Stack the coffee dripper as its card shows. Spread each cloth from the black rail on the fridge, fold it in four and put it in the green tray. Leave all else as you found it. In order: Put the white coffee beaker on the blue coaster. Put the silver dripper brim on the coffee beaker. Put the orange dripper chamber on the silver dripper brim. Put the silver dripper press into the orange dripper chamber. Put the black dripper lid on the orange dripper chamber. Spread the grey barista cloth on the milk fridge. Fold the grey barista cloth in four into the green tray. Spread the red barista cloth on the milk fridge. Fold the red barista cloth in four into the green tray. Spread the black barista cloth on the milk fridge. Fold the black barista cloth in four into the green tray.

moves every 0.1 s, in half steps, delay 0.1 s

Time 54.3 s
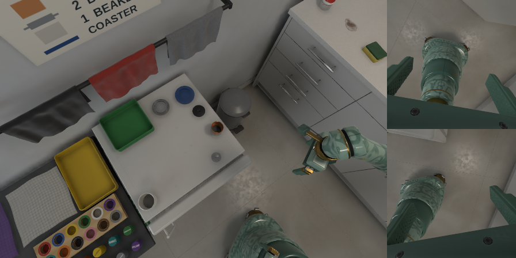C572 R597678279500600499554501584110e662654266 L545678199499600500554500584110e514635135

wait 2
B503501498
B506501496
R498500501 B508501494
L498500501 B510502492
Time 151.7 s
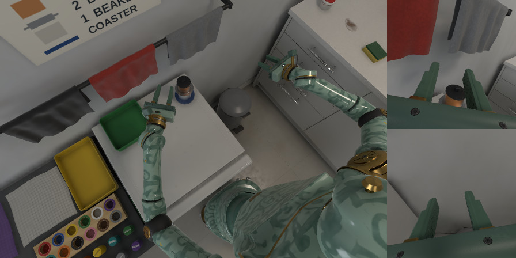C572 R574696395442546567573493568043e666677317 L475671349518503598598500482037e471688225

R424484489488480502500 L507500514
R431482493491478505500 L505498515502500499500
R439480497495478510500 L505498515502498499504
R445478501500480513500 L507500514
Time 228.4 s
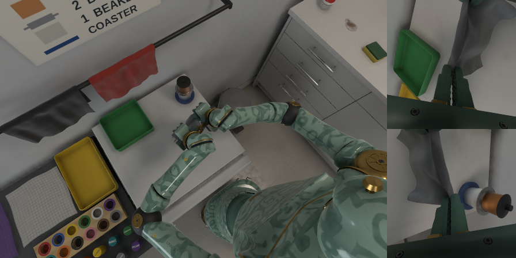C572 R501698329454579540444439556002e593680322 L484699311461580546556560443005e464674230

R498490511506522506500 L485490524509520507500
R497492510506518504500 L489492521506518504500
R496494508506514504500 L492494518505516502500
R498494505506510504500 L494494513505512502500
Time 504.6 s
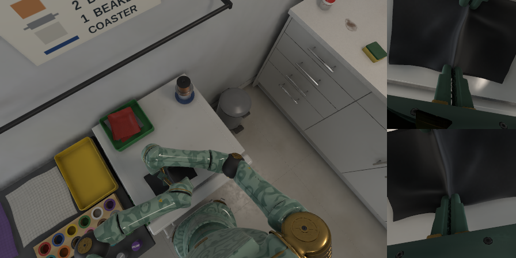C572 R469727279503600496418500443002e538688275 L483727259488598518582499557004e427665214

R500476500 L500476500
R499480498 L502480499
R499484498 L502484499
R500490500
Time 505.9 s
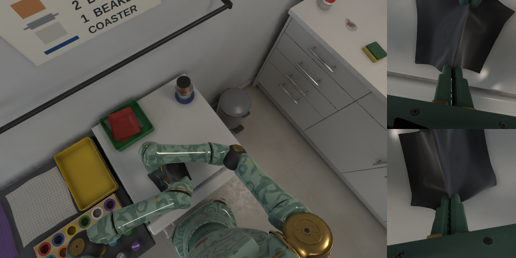C572 R469716279502600497416500446002e538679282 L482715259488598518584500554004e425657215

R497450503498510501500 L491452499498510501500
R498458507499514503500 L487460500497514503500
R497468510498518505500 L484470502498518505500e490488495
R495478510496520506500 L482480502496520506500
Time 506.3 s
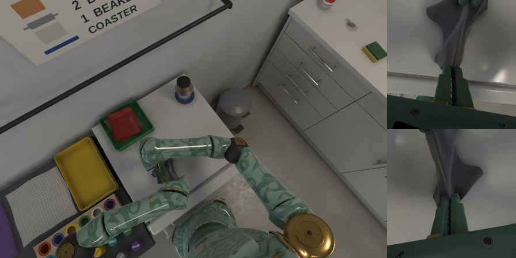C572 R468707281500600495411498455002e538673286 L479707259488598518589503545004e422651215

R495484510496522508500 L480486503496522508500
R498488511498524507500 L478486504498522507500
R497488510498524507500 L478486504498522507500
R497488510498522507500 L478488504496524508500
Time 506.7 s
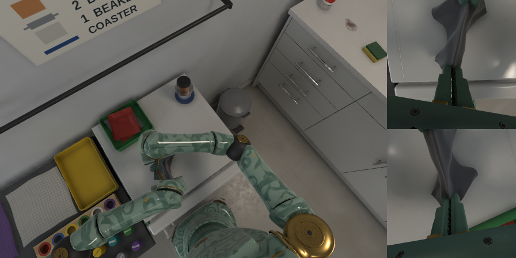C572 R467704283493600493404492472002e540672288 L474703260486597518595508529004e420650213

R497488510498522507500 L479488506497524510500
R497488510499524509500 L479488506499522509500
R497486510499522509500 L479488506500522506500
R496486508498522507500 L477488506500524506500
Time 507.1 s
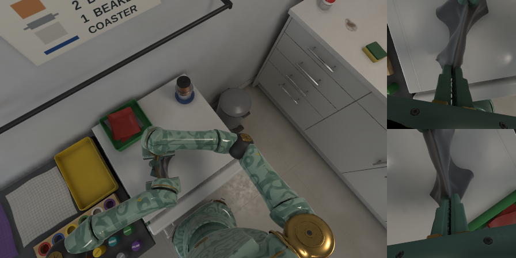C572 R467701285486599494402486488002e542671289 L469701261484597520598514512004e418649211

R496488508500524506500e506504500 L477488506499524509500
R498488507501524508500 L477488508499522509500
R498490507501522508500 L479488508501522508500
R496492508501522508500 L479490508502522510500e492512490
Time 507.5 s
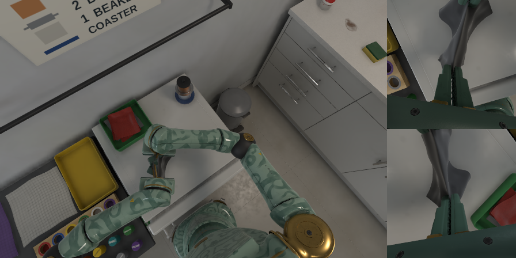C572 R466699287480598497402480506002e544672289 L464698263482596522598520494004e416649209

R496494508502522510500 L478494510502522510500e492514490
R496496508502520512500 L478498510502522510500
R498498507502520512500 L481498511502520512500
R498498505502522512500 L481498511504520511500
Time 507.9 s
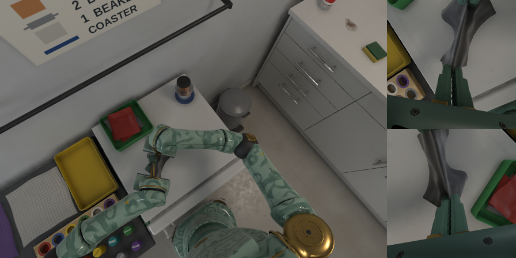C572 R465698289471596502407472522002e547674289 L459698266478594527593528478004e414651207

R496498506504522511500 L478498510504522511500
R496500506504520511500 L478498510504522511500
R496500508504520511500 L481498511504520511500
R496498508506520511500 L481500513504520511500
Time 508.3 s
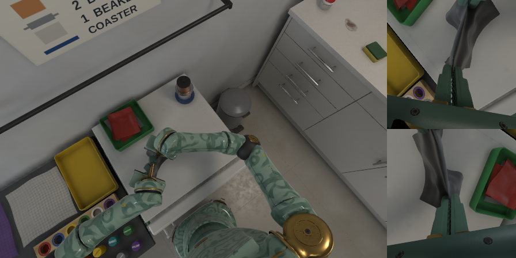C572 R464698291463592511415462537002e550677289 L454697269475591534585538463004e413654205

R496498506506522511500 L479500514506522511500
R495498504506522511500 L479498512506522511500
R495498504506520511500 L481498511506520511500
R497498503507520508500e498516490 L481498513508520510500
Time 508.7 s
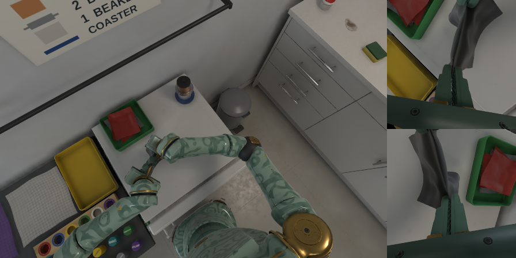C572 R463697292459589520424455547002e551679288 L450697271474587541576545453004e411657201

R497500503507522508500 L482498515508522510500
R495498504508522510500 L479498514508522510500
R493498505508520510500 L480498516507520508500
R491498505508520510500e490518484 L479498518510520509500
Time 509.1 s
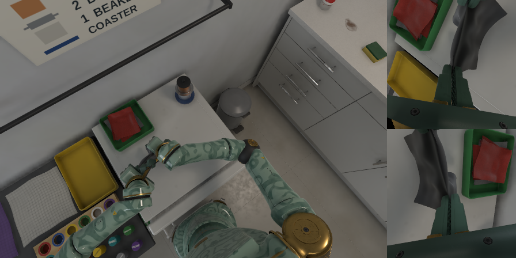C572 R461697293457585531436447556002e550682286 L446697275475583549564552444004e409661197

R492500507510520509500e487520481 L477498519510520509500
R490500508510518509500 L479500518509518507500
R488498509509516507500 L479500518509516507500
R490498508509514507500 L483498517509514507500
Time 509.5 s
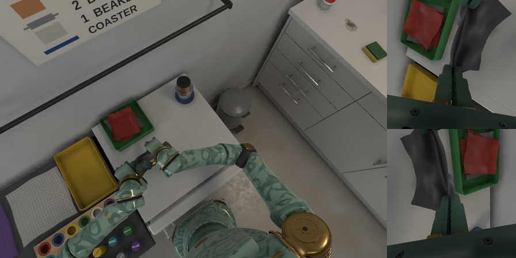C572 R459697295457580542448439560002e547685282 L441697279477578558552560440004e407663193

R491498505508512505500 L484498514509514507500
R491498505508512505500 L487498511508512505500
R493498505506510504500 L489498510506508504500
R495500504503508503500 L490500508503506503500
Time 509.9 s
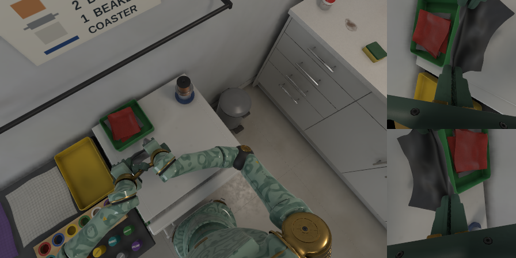C572 R457697296458575550456434561002e545686281 L437697282479574564544566439004e405664190

R497500503503506503500 L494500506503506503500
L497498503503504501500
hold
hold
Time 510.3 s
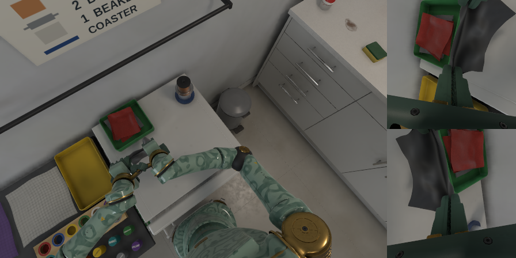C572 R456697297458574552458433561002e545686280 L436697283480573566542567439004e405664189

hold
hold
hold
hold
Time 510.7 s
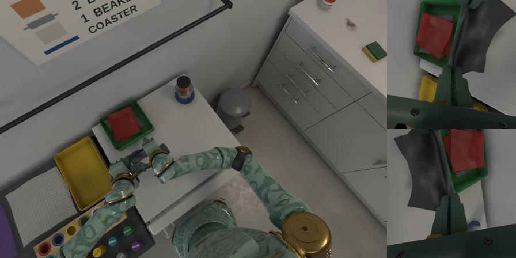C572 R456697297458574552458433561002e545686280 L436697283480573566542567439004e405664189

hold
hold
hold
hold
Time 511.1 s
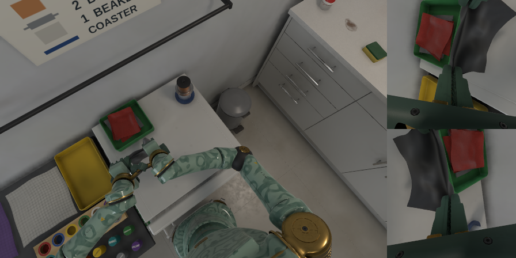C572 R456697297458574552458433561002e545686280 L436697283480573566542567439004e405664189

hold
hold
R500498500
Re496506501 Le498510501
Re492514503 Le497514503
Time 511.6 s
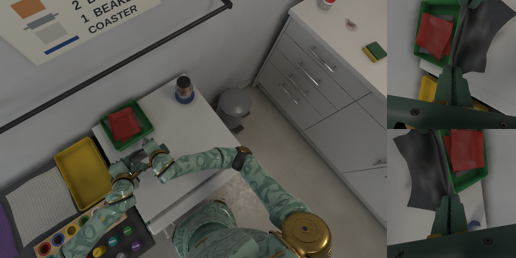C572 R456697297458574552458433561002e544687281 L436697283480573566542567439004e405665189

R500496500e491518503 L500498500e494512506
Re487518505 L500494500e492510507
Re485522505 Le492514507
Re481526507 Le491516510
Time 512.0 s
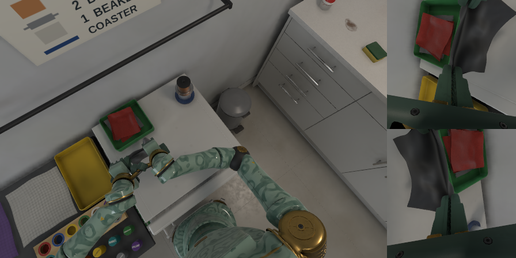C572 R456697297458574552458433561002e542691282 L436697283480573566542567439004e403668191

Re479530508 Le490518512
Re475532507 Le488518513
Re473532508 Le488518515
Re473532508 Le488518515
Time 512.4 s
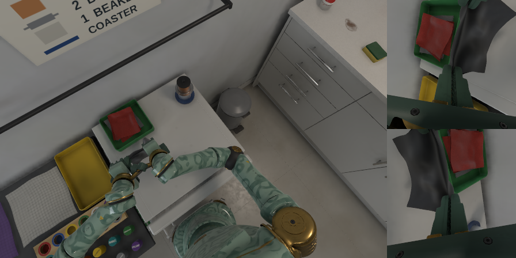C572 R456697297458574552458433561002e537698283 L436697283480573566542567439004e401672194

Re470530506 Le488518515
Re470530506 Le488516515
Re472526510 Le489516517
R499498498e472522517 Le489516517
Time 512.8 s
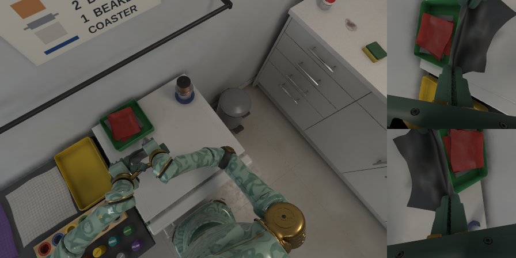C572 R457697297458574552458433561002e531705285 L436697283480573566542567439004e399676197

R498498501e478508527 Le489514517
Re491492539 L500500500e490512514
R500498500e501482542 Le492510513
R502498499501500502500e503480537 Le493508511
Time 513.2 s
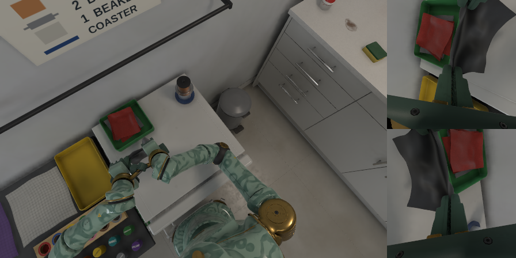C572 R456697297458574553458433561002e528704293 L436697283480573566542567439004e396679200

Re501486527 Le495508508
R499500498e501490519 L502502499
Re500494511
hold
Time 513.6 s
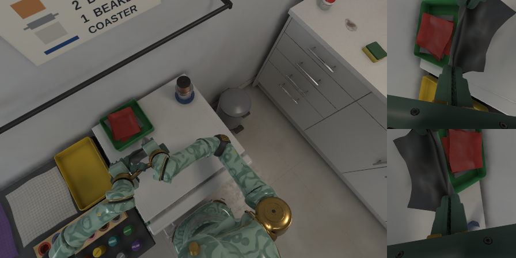C572 R456697297458574553458432561002e528701298 L436697283480573566542567439004e396680202

R502500499
hold
hold
hold
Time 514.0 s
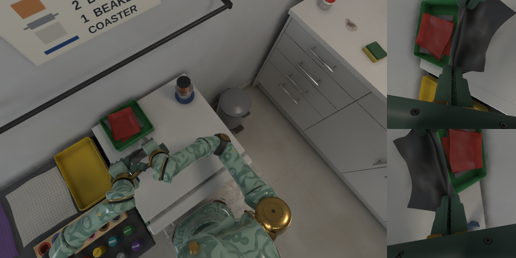C572 R456697297458574553458433561002e528702298 L436697283480573566542567439004e396680202

hold
hold
hold
hold
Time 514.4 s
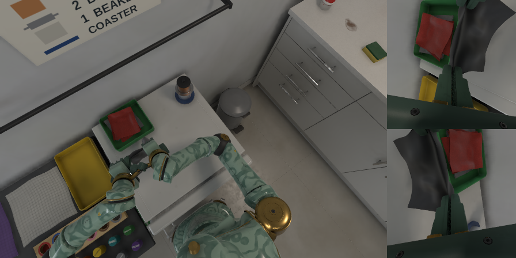C572 R456697297458574553458433561002e528702298 L436697283480573566542567439004e396680202

hold
hold
R500506500499500498500 L500506500
R499516503e502514495 L499514503
R498524507e505524492 L496522508
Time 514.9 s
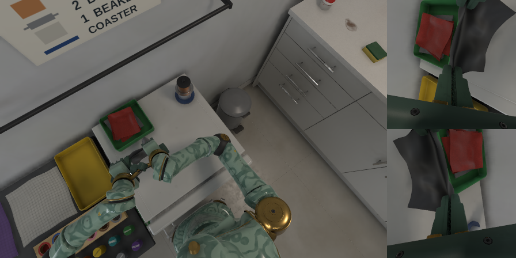C572 R456699297459574552458433561002e528703297 L436699284480573566542567439004e396682202

R497526510e507528491 L495526510
R497530514500500500500e508526493 L497530514
R494530517e511520496 L494530517502502499500
R489524523e511510500 L491524522
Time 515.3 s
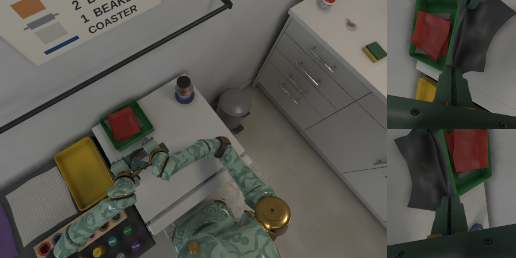C572 R455705300459575552458433561002e530708296 L435705286480573566542567439004e396687202

R488518526 L486516526
R486512531 L484512531
R484508531 L484508531
R482506532 L482504532
